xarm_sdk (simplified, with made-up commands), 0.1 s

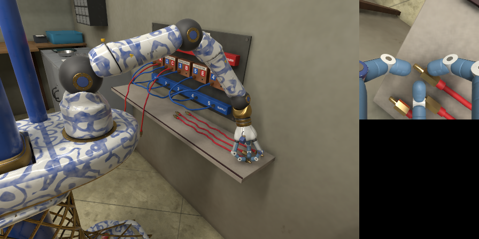R 585 -259 779, 1 -37 -93, -2 93 -37, 24, tips 0 -20 133, 17 10 132, -18 10 133. Base. Camera -85 -627 1314, 56 69 -46, 79 -61 4
arm.set_servo_cartesian([584.7, -259.4, 778.8, -158.5, -0.1, -178.9])
arm.set_gripper_position(143)
arm.move_thumb(0.0, -19.8, 132.7)
arm.move_index(17.4, 9.9, 132.4)
arm.move_middle(-17.5, 10.1, 133.0)
base.move(0.0, 0.0, 0.0)

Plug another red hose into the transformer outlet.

arm.set_servo_cartesian([578.3, -259.8, 773.5, -157.6, 0.3, -179.6])
arm.move_thumb(0.0, -19.7, 132.7)
arm.move_index(17.1, 9.8, 132.3)
arm.move_middle(-17.3, 10.0, 132.8)
base.move(0.2, 0.0, 0.0)
